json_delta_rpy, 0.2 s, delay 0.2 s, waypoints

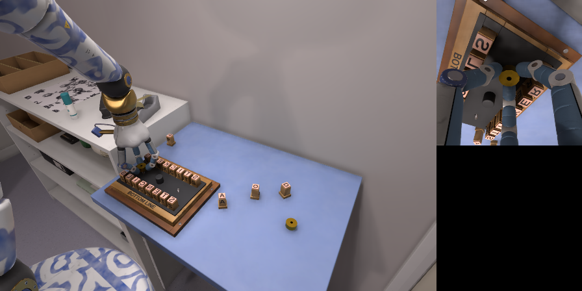R 423 239 59, 0 0 -100, 100 1 0, 21, tips 0 -19 146, 16 9 146, -16 9 146. Base. Camera 131 -263 510, 64 49 -60, 57 -82 -6

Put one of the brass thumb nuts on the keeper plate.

{"arm": {"position": {"x": 0.2, "y": 0.0, "z": -8.4}, "grip": 0.04, "thumb": {"thumb_x": 0.0, "thumb_y": 8.8, "thumb_z": -4.0}, "index": {"index_x": -10.3, "index_y": -6.2, "index_z": -5.2}, "middle": {"middle_x": 8.8, "middle_y": -7.3, "middle_z": -5.0}}}
